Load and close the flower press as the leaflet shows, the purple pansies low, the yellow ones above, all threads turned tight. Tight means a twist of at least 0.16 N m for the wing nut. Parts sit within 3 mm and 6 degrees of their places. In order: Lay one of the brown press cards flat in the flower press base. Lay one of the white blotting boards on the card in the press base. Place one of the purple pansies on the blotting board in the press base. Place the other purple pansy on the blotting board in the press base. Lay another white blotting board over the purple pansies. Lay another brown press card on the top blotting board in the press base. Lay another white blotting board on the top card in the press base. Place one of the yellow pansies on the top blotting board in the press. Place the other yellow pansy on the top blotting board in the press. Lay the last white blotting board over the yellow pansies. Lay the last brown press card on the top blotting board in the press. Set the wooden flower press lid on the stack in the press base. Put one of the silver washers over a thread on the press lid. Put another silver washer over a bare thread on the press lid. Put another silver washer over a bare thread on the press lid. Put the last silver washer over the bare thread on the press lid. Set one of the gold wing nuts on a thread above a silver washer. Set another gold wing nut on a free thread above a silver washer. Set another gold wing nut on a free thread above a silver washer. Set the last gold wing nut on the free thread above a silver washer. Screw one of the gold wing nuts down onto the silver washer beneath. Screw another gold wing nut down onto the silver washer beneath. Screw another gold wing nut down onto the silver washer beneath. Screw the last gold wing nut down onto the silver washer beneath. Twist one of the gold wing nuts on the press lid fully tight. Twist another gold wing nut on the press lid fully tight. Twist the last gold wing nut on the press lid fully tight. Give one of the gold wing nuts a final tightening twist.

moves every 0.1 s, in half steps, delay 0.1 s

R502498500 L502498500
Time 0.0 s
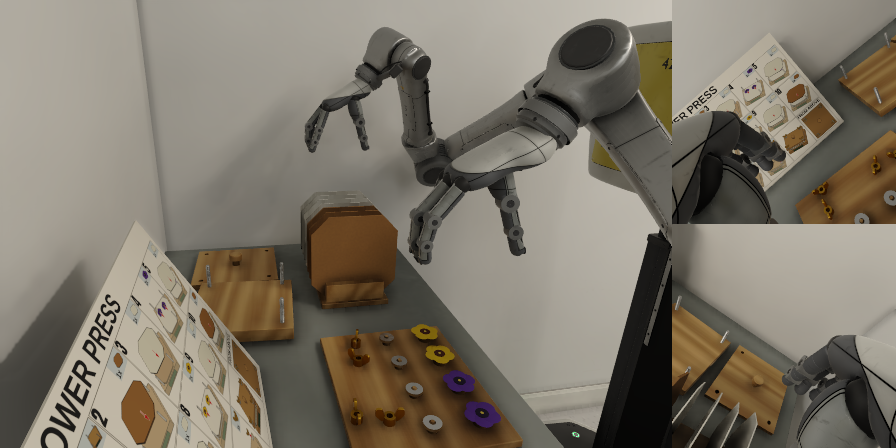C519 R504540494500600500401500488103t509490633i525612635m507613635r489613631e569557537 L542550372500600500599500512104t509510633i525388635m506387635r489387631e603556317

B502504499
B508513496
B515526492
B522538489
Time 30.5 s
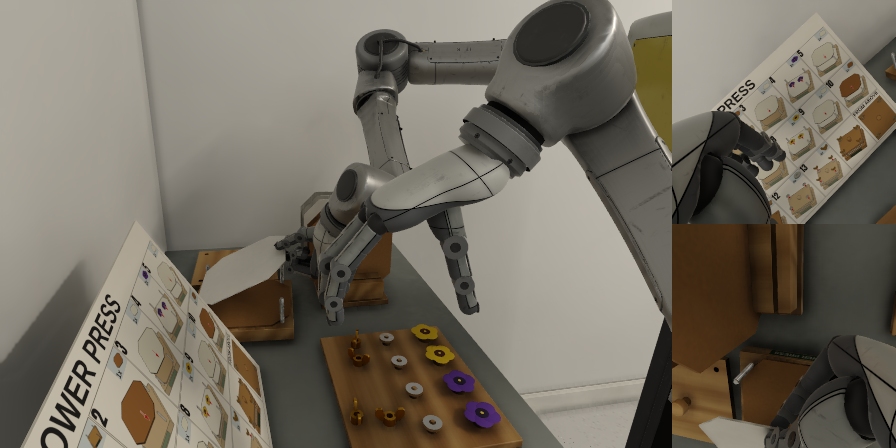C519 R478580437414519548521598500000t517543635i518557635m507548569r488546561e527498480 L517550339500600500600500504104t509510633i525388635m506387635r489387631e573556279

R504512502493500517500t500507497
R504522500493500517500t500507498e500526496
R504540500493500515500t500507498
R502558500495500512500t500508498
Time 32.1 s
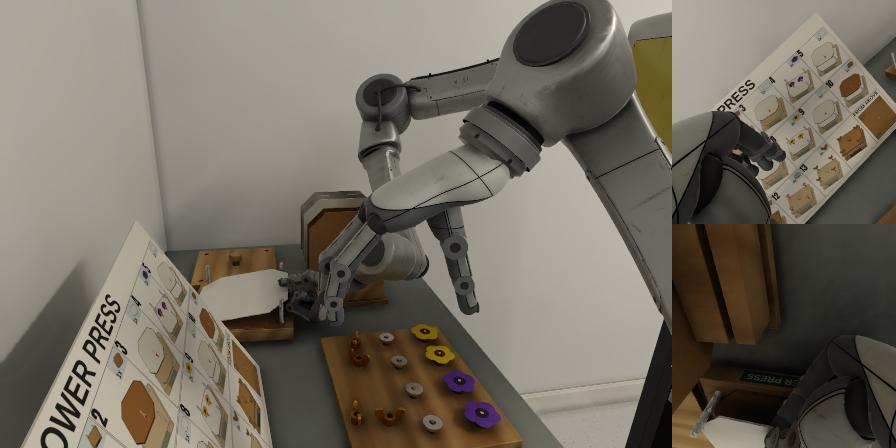C519 R479599437412503547499600492000t517543634i518557635m507549568r488546560e528517478 L517550339500600500600500504104t509510633i525388635m506387635r489387631e573556279

Rt500511496
Rt500511496
Rt500511496
Rt500508497i501493497
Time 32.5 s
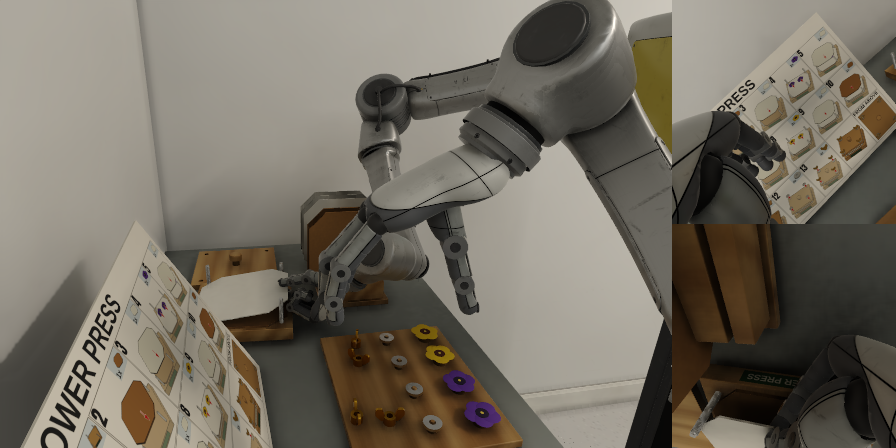C519 R479599436412503547499600492000t517543634i518557635m507549568r488546560e528517478 L517550339500600500600500504104t509510633i525388635m506387635r489387631e573556279

R500496500t500503499i501498499
R500492498t500499500i500501500
R500490500
R502492502t500499500
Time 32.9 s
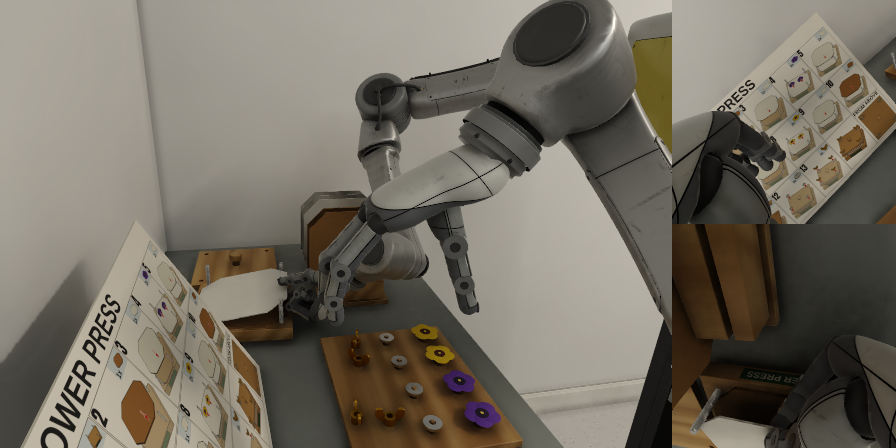C519 R478598436412503547499600492000t517541634i518558635m507549568r488546560e528516477 L517550339500600500600500504104t509510633i525388635m506387635r489387631e573556279

R506494502i500501500
R512498503t499498500i499503500
R524500504t499495500i499507500m500499503r500499503
R536500505t499496500m500500504r500499506
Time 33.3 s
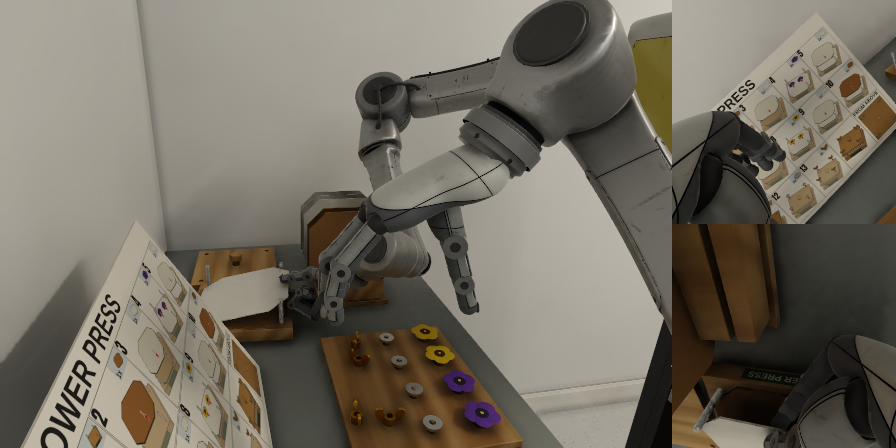C519 R481598436412503547499600492000t517539634i517561635m507549569r488546561e528517478 L517550339500600500600500504104t509510633i525388635m506387635r489387631e573556279

R540498505i500503500m500499507
R541494507i500501500m500500505r501499506e502502502
R534482506m500501504r501499505e500490504
R526466504m500500502r500499504e498480506
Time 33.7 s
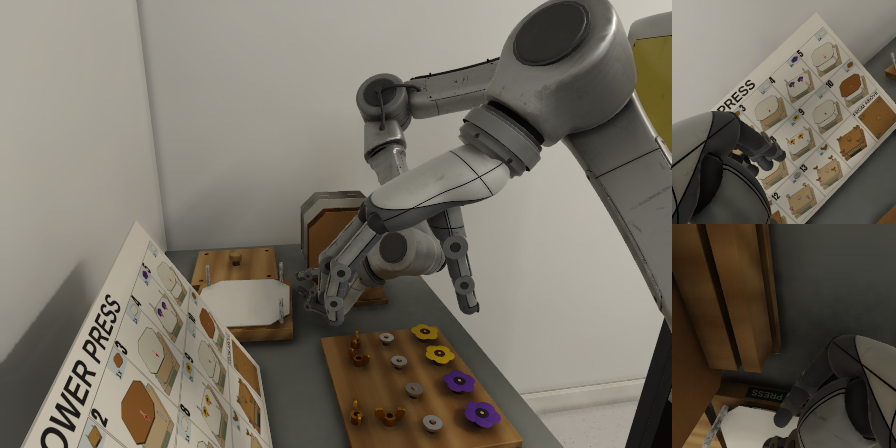C519 R489596437412503547499600492004t516537634i517565635m507548576r489544569e528516480 L517550339500600500600500504104t509510633i525388635m506387635r489387631e573555279

R518456503m500500502r500499502
R510454501m500500502
R504458502m500500502
R502464500
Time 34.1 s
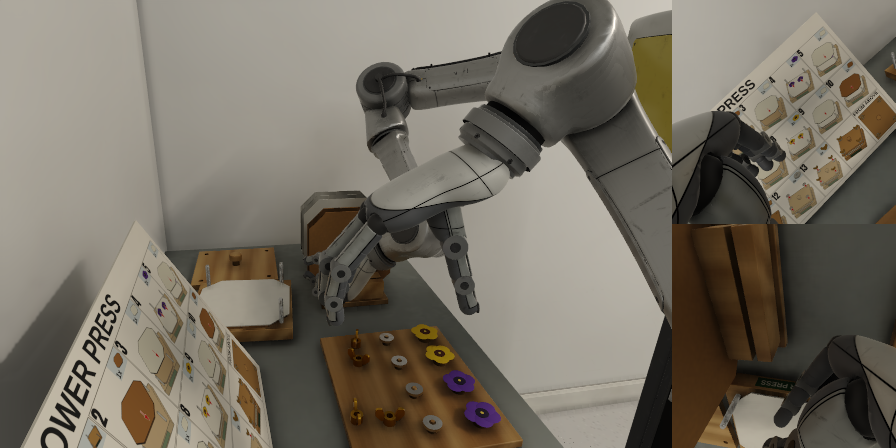C519 R491588438412503547499600492004t516537634i517565635m507548579r489543571e528510482 L517550339500600500600500504104t509510633i525388635m506387635r489387631e573555279

R502474500m500499501
R502484502
Rm500499501
hold
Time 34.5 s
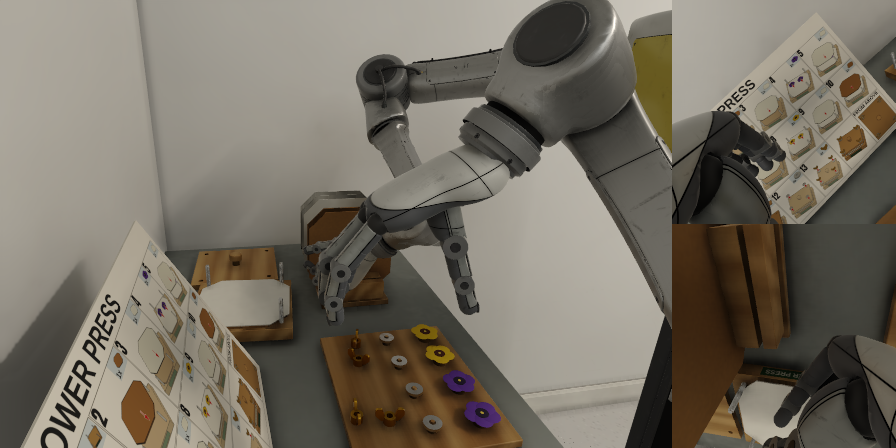C519 R491584438412503547499600492003t516537634i517565635m507547580r489543571e528508483 L517550339500600500600500504104t509510633i525388635m506387635r489387631e573555279

R502498500
hold
Rt499498500i499502500
R506496496496504498500t499494500i499506500
R513496489492508497500t498491500i499509500
R521496478486512495500t498490500i499510500
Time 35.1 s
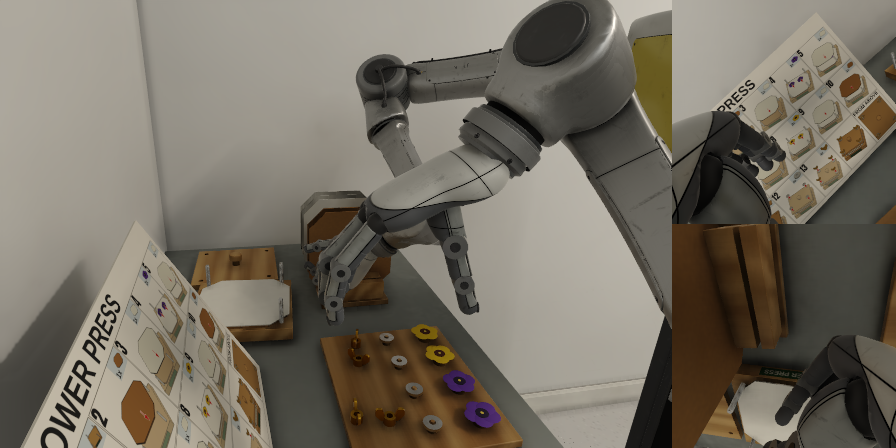C519 R492584436413505550500599489011t515531634i516570635m507547580r489543571e528508482 L517550339500600500600500504104t509510633i525388635m506387635r489387631e573555279

R528496472480516495500t498490499i500511500
R534496468473520494500t498490499i500511500
R535496463471522492500t499492500i500508500
R535496461471522492500
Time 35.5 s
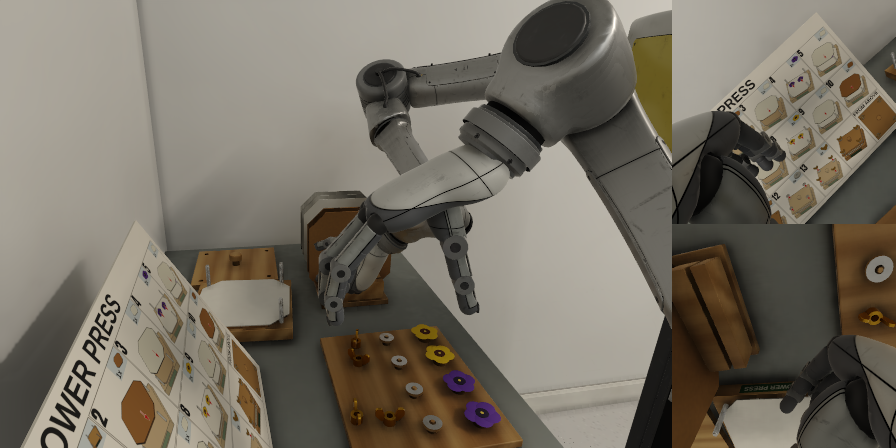C519 R499584430421519559502596472030t513519634i516584635m507547580r489543571e528511481 L517550339500600500600500504104t509510633i525388635m506387635r489387631e573555279

R535496461471522492500
R535496463471522492500e500510496
R536496465471522492500e502514498
R536496465471522492500e504520500
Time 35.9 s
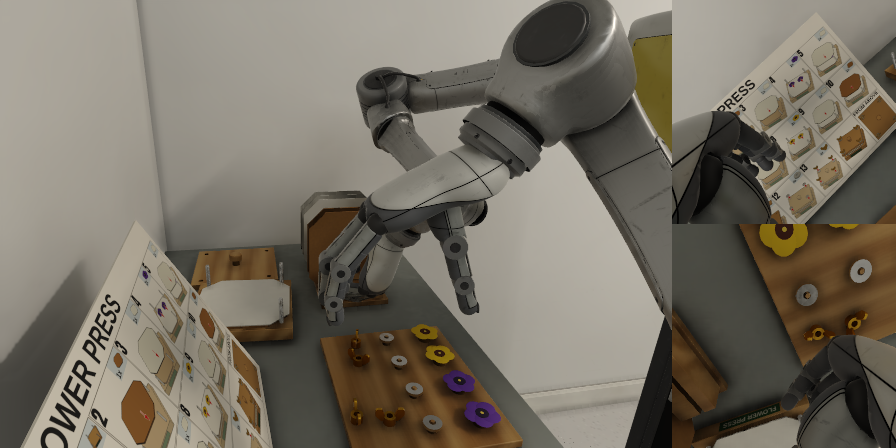C519 R506584422433536565501588452033t513516634i516585635m507547580r489543571e528514480 L517550339500600500600500504104t509510633i525388635m506387635r489387631e573555279

R536498465469522492500e504520502
R536500465469522492500e506526502
R536500465471522492500e506526502
R536500465471522492500
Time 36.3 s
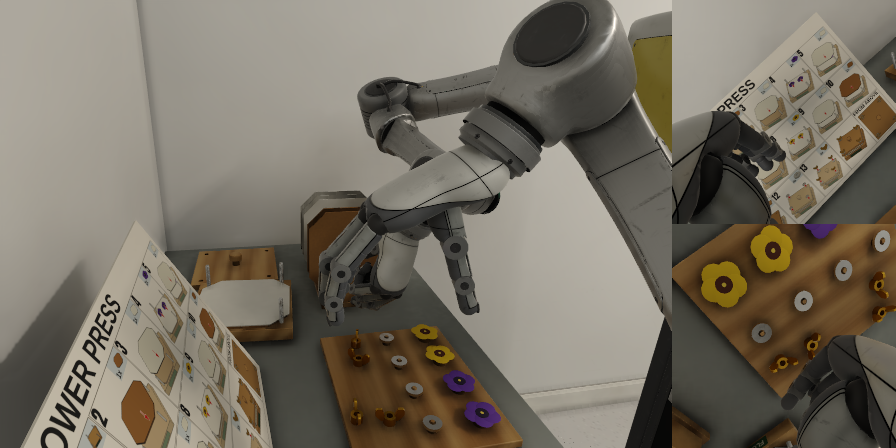C519 R514585414446554565496576435033t513516634i516585635m507547580r489543571e529519481 L517550339500600500600500504104t509510633i525388635m506387635r489387631e573555279

R536500465471522492500
R536502467471522492500
R534502468471522492500
R534502468469522492500
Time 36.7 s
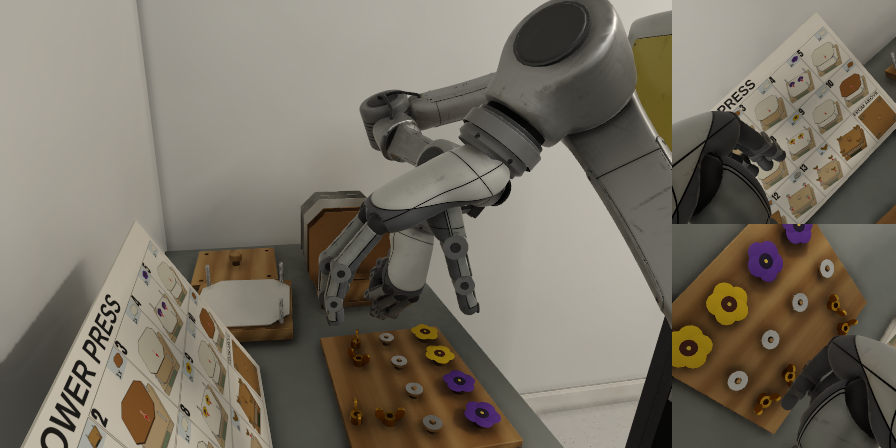C519 R522586406460570560489561422033t513516634i516585635m507547580r489543571e531526481 L517550339500600500600500504104t509510633i525388635m506387635r489387631e573555279

R534502470469522492500
R534504470471522492500
R536504469471522492500
R536506469471522492500
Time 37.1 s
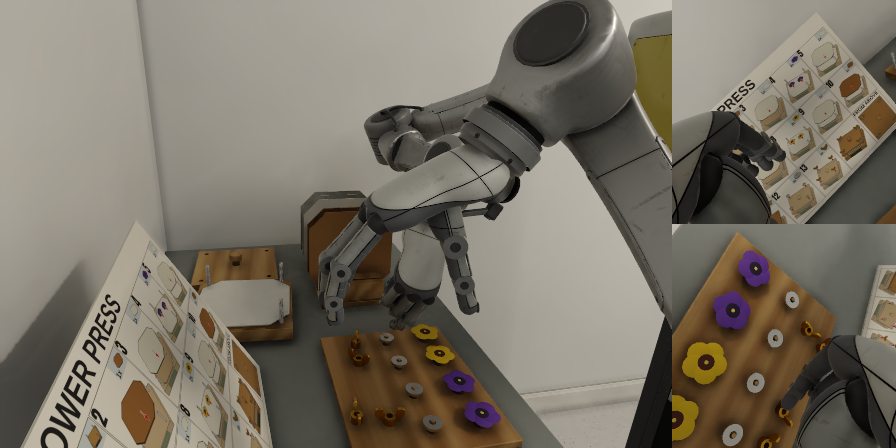C519 R529587399474583549478544413033t513516634i516585635m507547580r489543571e535534483 L517550339500600500600500504104t509510633i525388635m506387635r489387631e573555279

R536506469471522492500
R536506469469522492500
R536508469469522492500
R536510469471522492500
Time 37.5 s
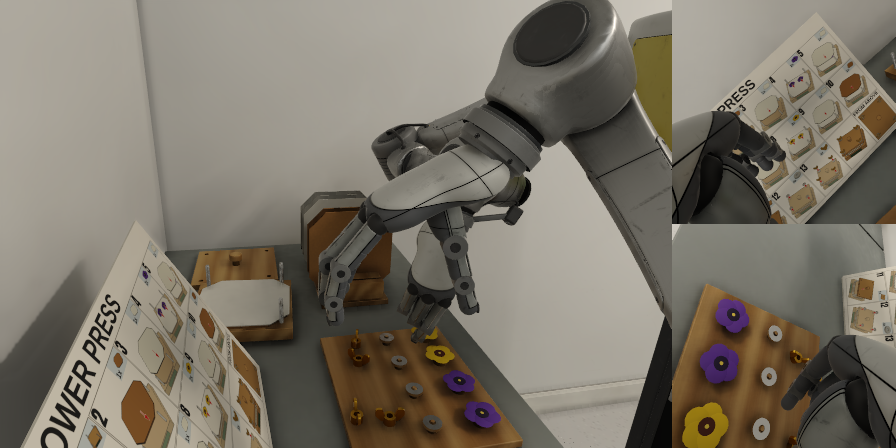C519 R537589391486594532465526410033t513516634i516585635m507547580r489543571e540545484 L517550339500600500600500504104t509510633i525388635m506387635r489387631e573555279

R534512472471522492500
R534512472471522492500
R536512471471522492500
R534512474473520494500
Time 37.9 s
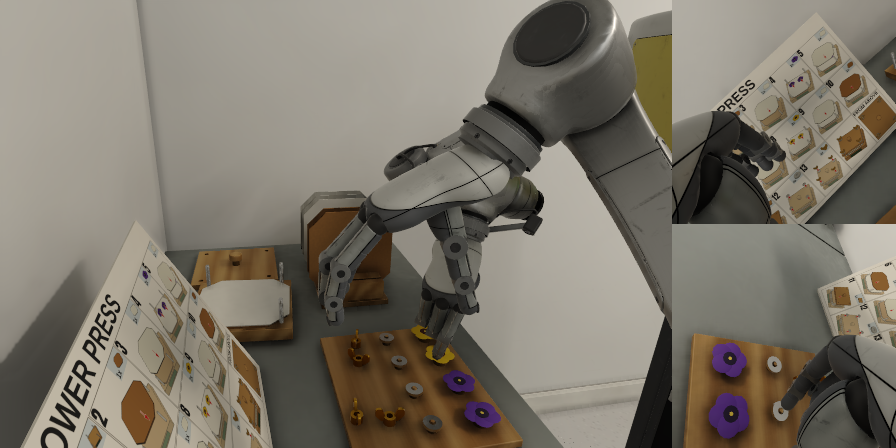C519 R544592384496599514452511413033t513516634i516585635m507547580r489543571e549557485 L517550339500600500600500504104t509510633i525388635m506387635r489387631e573555279

R529512478476518496500
R521508484482512497500
R513506491490508497500
R508502495496504498500
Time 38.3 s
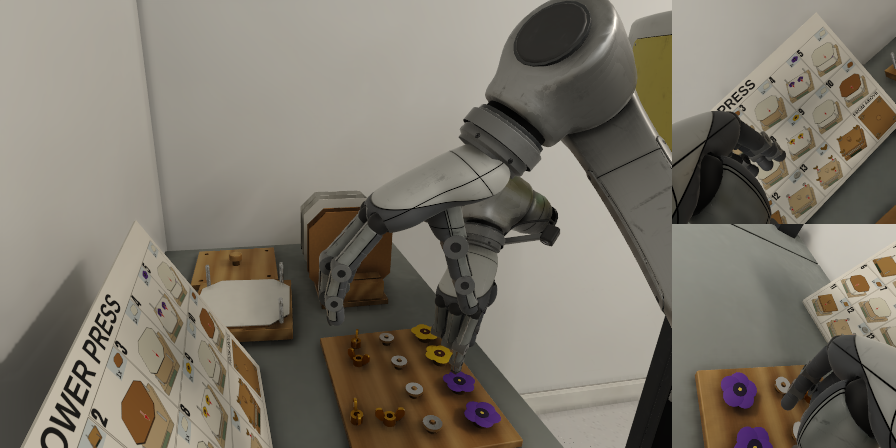C519 R549594379500600501444501417033t513516634i516585635m507547580r489543571e557566485 L517550339500600500600500504104t509510633i525388635m506387635r489387631e573555279

hold
hold
hold
R500512504
R496528506498500500500
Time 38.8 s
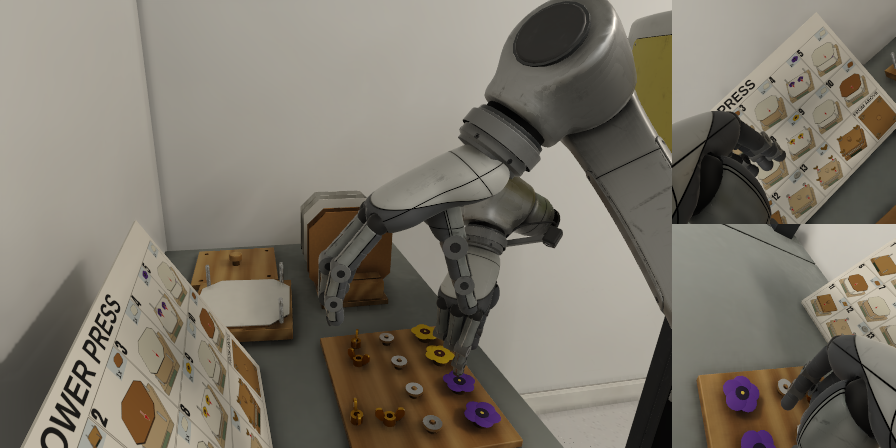C519 R549594379500600500443501418033t513516634i516585635m507547580r489543571e557566485 L517550339500600500600500504104t509510633i525388635m506387635r489387631e573555279

R496540506e517508517
R500544504e517510513
R502538502
R502528502
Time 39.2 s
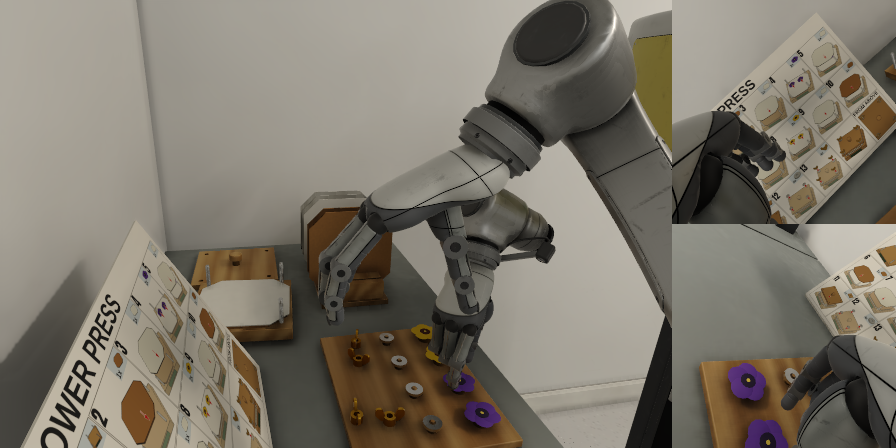C519 R548603380500600500443500418033t513516634i516585635m507547580r489543571e561569488 L517550339500600500600500504104t509510633i525388635m506387635r489387631e573556279

R502514500
R502504500
hold
hold
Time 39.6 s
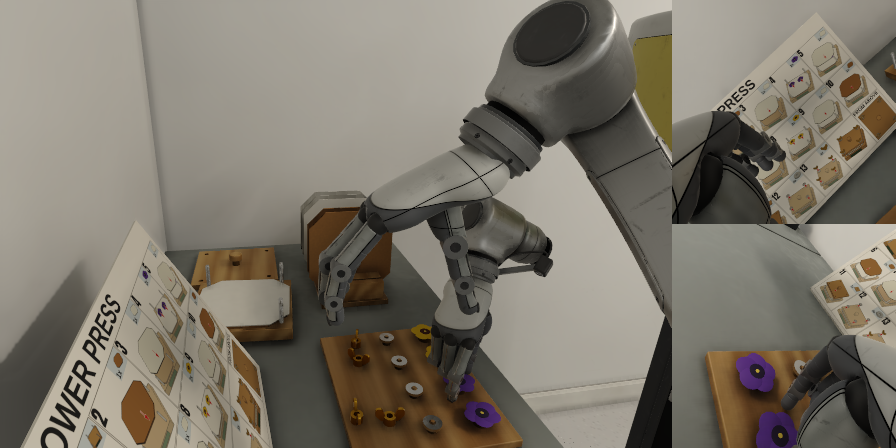C519 R548606380500600500443500418033t513516634i516585635m507547580r489543571e562570488 L517550339500600500600500504104t509510633i525388635m506387635r489387631e573555279

Rt501505500i500497500
Rt501507500i500495500
hold
Rt501504500i500495500
Rt500501500i501497500
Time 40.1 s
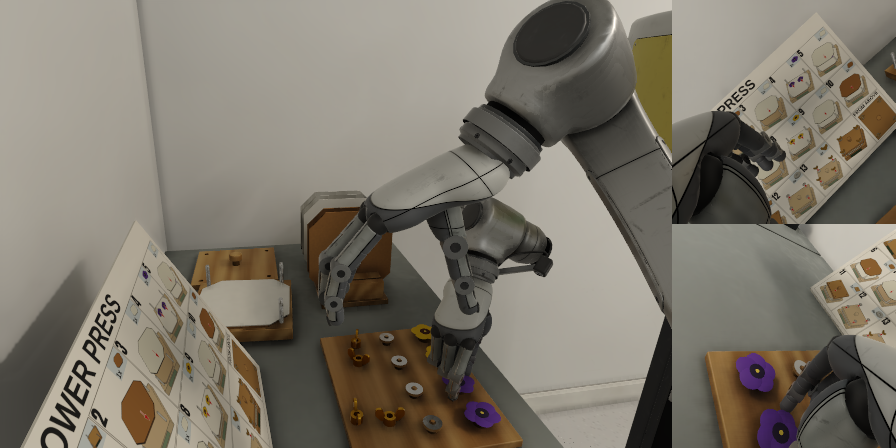C519 R548606380500600500443500418026t514522634i516581635m507547580r489543571e562570488 L517550339500600500600500504104t509510633i525388635m506387635r489387631e573555279

Rt500503499i501496499m500500497r500500498
R502490502t500505499i500495499r500500497
R500474502m500500496r500500497
R487460511500498502500i500496500m500500497r500500497
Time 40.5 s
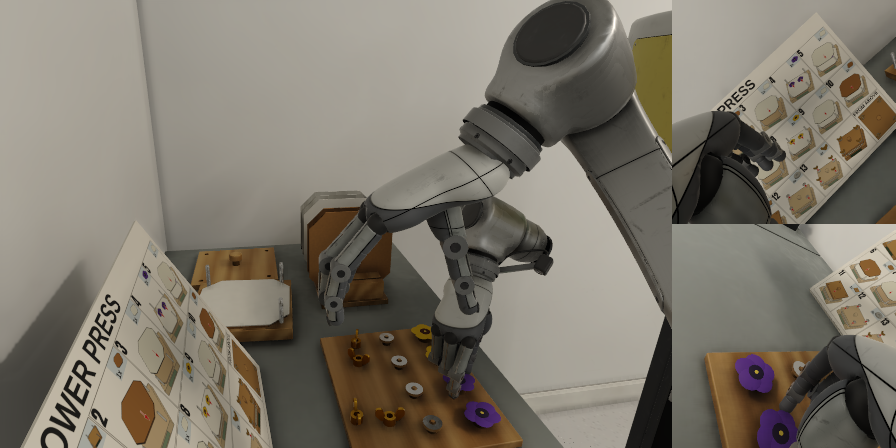C519 R548604380500600500443500418025t514522634i516580635m507547577r489543568e561569488 L517550339500600500600500504104t509510633i525388635m506387635r489387631e573555279

R464454527500494502500m500500497r500501498
R441452544500492500500r500501498
R426452555500490500500
R418454560500488500500e467410567
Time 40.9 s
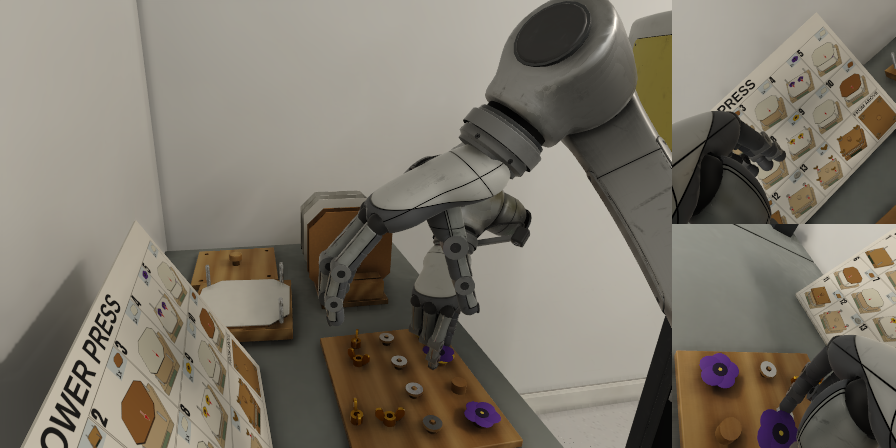C519 R537594388500600500448500415025t514522634i516580635m507547574r489544566e555557497 L517550339500600500600500504104t509510633i525388635m506387635r489387631e573556279

R416460562500488500500e472408564
R414466562500488500500
R414472562500488500500
R412476562500488500500
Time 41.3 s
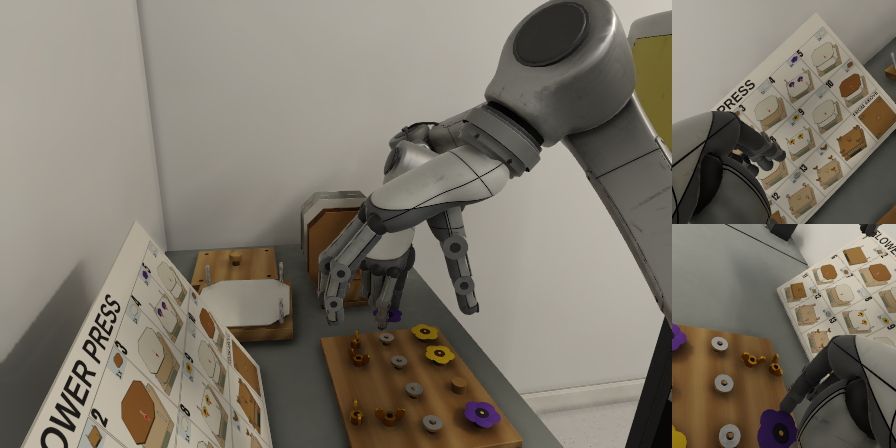C519 R519587401500600500456500410025t514522634i516580635m507547574r489544565e551539509 L517550339500600500600500504104t509510633i525388635m506387635r489387631e573555279

R410482565500488500500
R410488565498488500500
R410492565500488500500
R412496564500488500500
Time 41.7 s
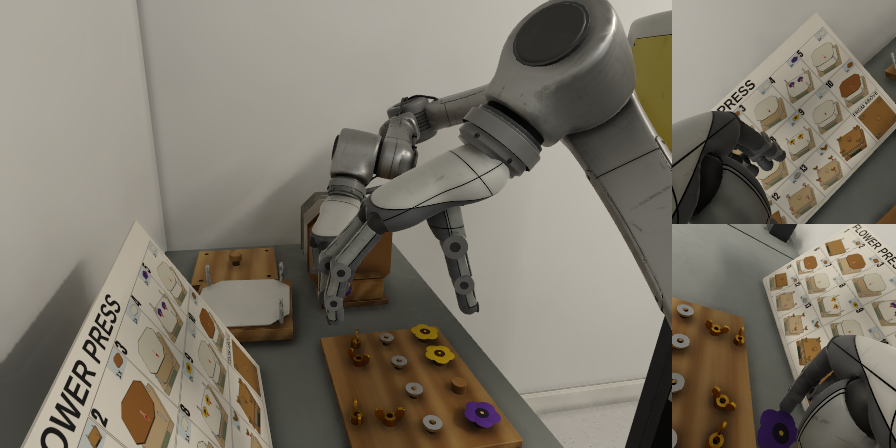C519 R499585414500600500464500407025t514522634i516580635m507547574r489544565e549525515 L517550339500600500600500504104t509510633i525388635m506387635r489387631e573555279

R412500564500488502500
R410506565500488502500
R410510565500488500500
R414520562500488500500
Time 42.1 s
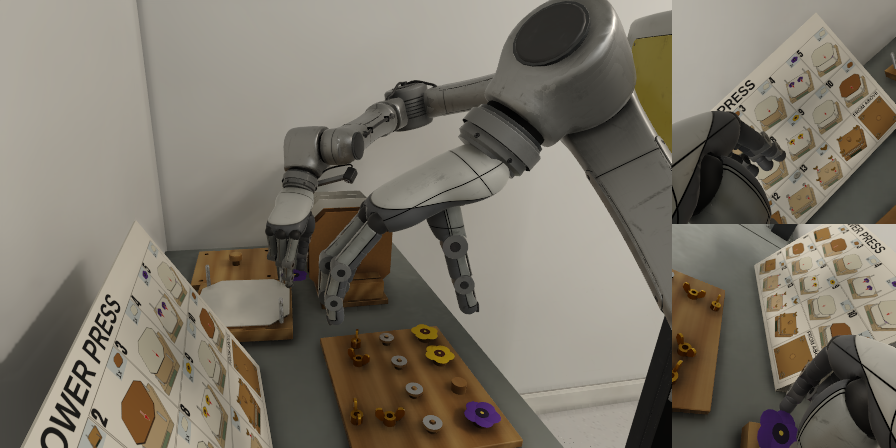C519 R480586428500600499473499404025t514522634i516580635m507547574r489544565e546519514 L517550339500600500600500504104t509510633i525388635m506387635r489387631e573555279

R416528560502488502500
R422534556502488502500
R431534549502490502500
R447530540502492502500
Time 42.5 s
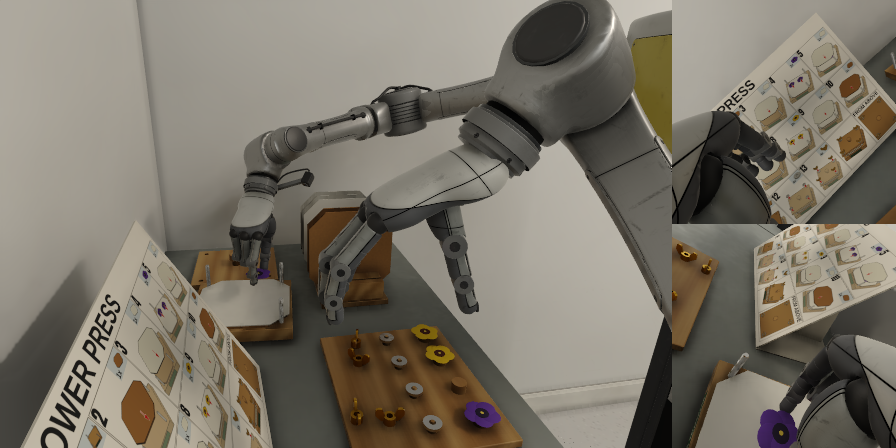C519 R463593440500600499481499402025t514522634i516580635m507547574r489544565e541523505 L517550339500600500600500504104t509510633i525388635m506387635r489387631e573555279

R464520529502494502500
R481510515
hold
hold
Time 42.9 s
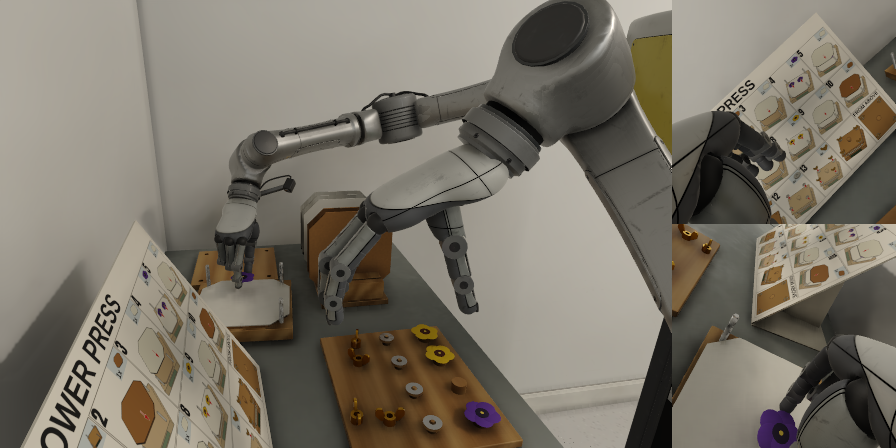C519 R457596444500600499483499401025t514522634i516580635m507547574r489544565e538525499 L517550339500600500600500504104t509510633i525388635m506387635r489387631e573555279

R502498500500500500500
R502498500
hold
R504502502
R506514504
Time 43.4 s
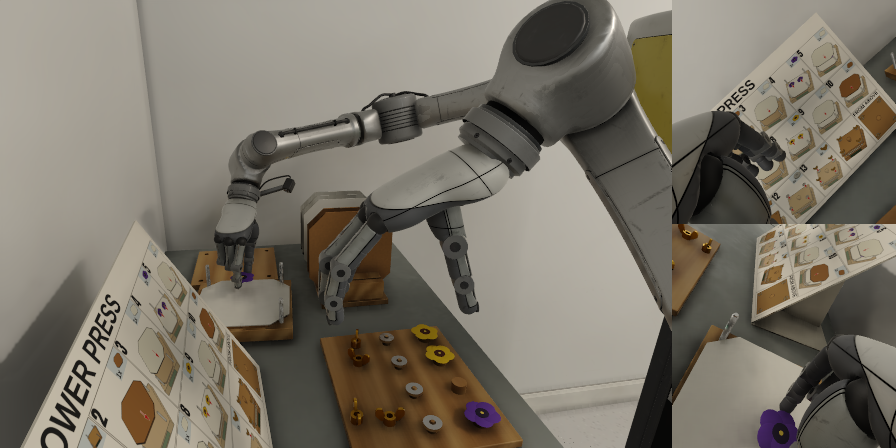C519 R457596444500600499484499401025t514522634i516580635m507547574r489544565e538525499 L517550339500600500600500504104t509510633i525388635m506387635r489387631e573555279

R506522502500498500500
R504522500
R504514500
hold
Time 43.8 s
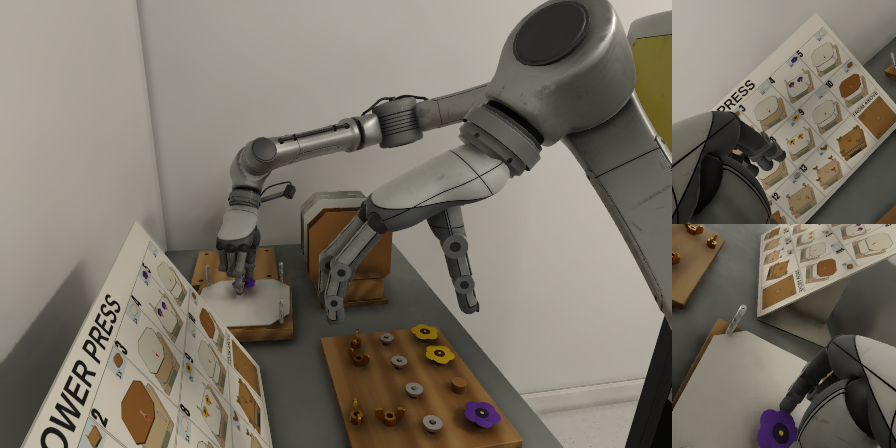C519 R458601444500600499484499401025t514522634i516580635m507547574r489544565e538528498 L517550339500600500600500504104t509510633i525388635m506387635r489387631e573555279

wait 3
Rt500502500i500498500
Rt500499500i500499500
Ri500501500
hold
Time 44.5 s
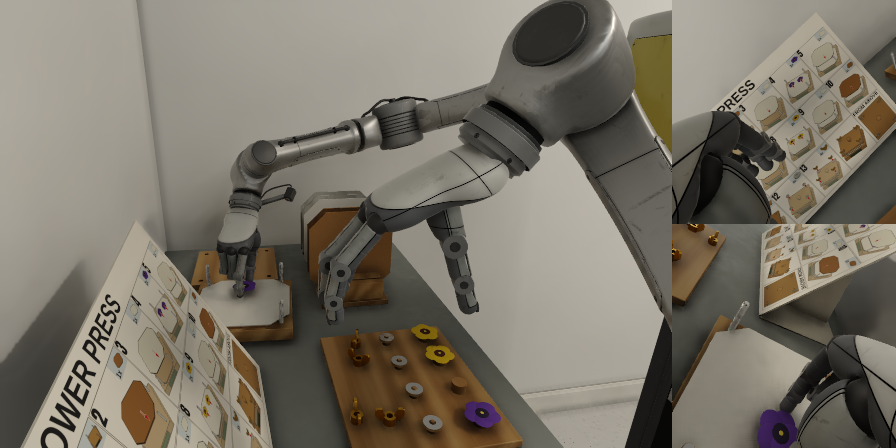C519 R458601444500600499484499401027t514521634i516581636m507547574r489544565e538528498 L517550339500600500600500504104t509510633i525388635m506387635r489387631e573555279

Rt500499500i500501500
Ri500501500
Rt499497500i500504500
Rt499497500i500503500m500500502r500500502
Rm500500504r500499504
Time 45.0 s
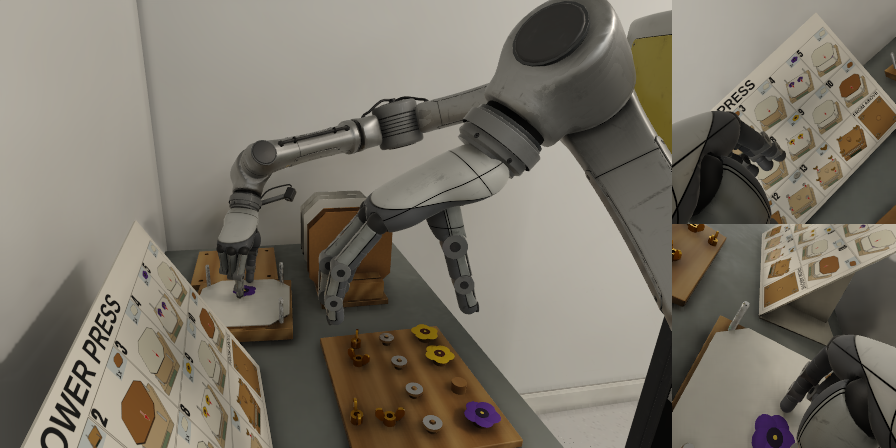C519 R458601444500600499484499401031t513519634i516584636m507547574r489544565e538528498 L517550339500600500600500504104t509510633i525388635m506387635r489387631e573555279

Rm500500505r500499504
Rt500499500r500499503
R502496500m500500502r500500502
R502490500
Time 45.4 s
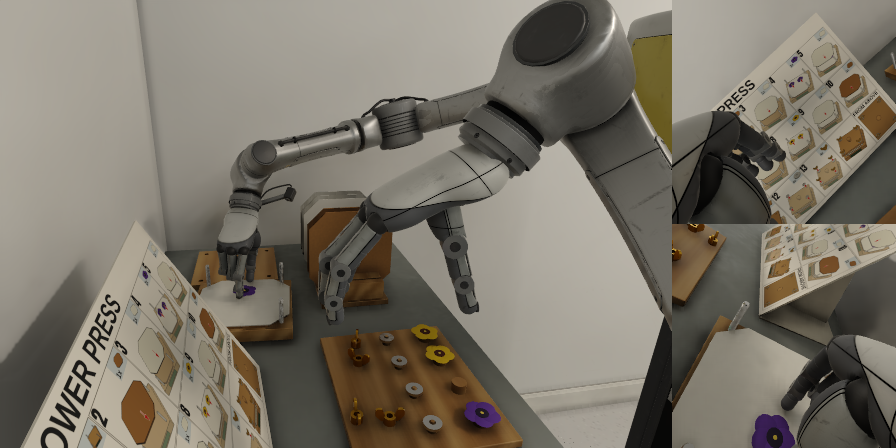C519 R458601444500600499484499401032t513517634i516585636m507547579r489543570e538528498 L517550339500600500600500504104t509510633i525388635m506387635r489387631e573555279

R502484500
R502474500e498482502
R504464500
R515460489500498500500
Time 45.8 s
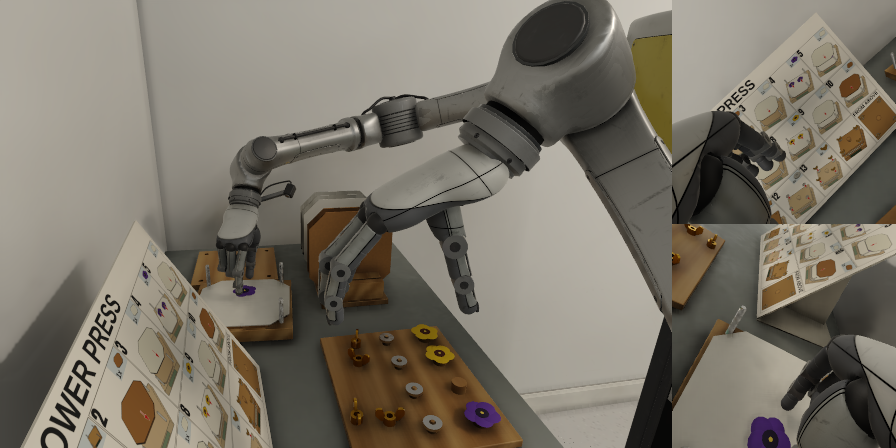C519 R458597444499600499484499401033t513517634i516585636m507547580r489543571e538525500 L517550339500600500600500504104t509510633i525388635m506387635r489387631e573555279

R536464471500494500500
R559464452500490500500
R574462441500486500500
R581462432500486500500
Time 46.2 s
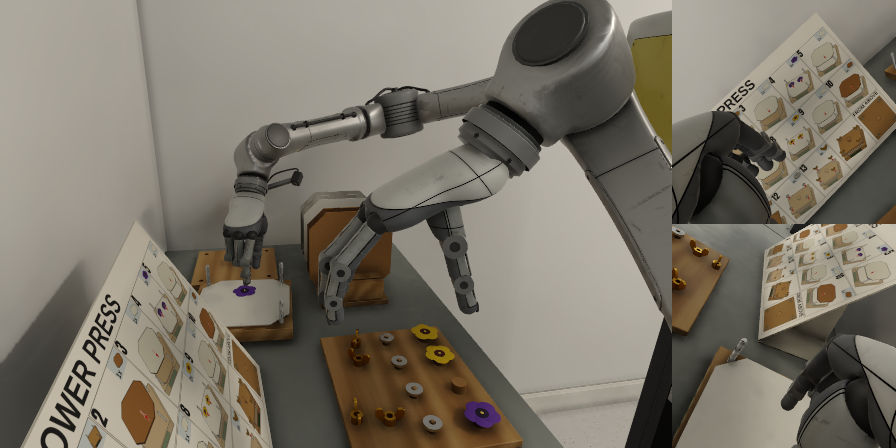C519 R466590437499600500489500401033t513517634i516585636m507547580r489543571e541521506 L517550339500600500600500504104t509510633i525388635m506387635r489387631e573555279

R583466430500486500500e503482512
R585470430500484498500e498484504
R585472428498484498500e496490498
R585478428498484498500
